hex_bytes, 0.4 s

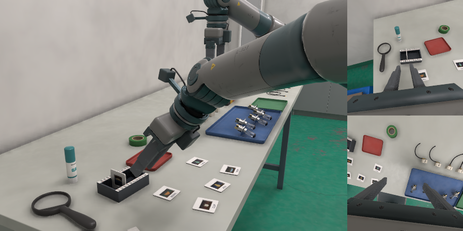R 136 190 1022, 0 100 0, 35 0 94, 128. L -67 306 621, -52 78 35, 56 0 83, 32. Camera 1207, 0 29 96, 100 0 0

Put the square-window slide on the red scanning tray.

8028058028008008000008888599A27DE8C384CBF6
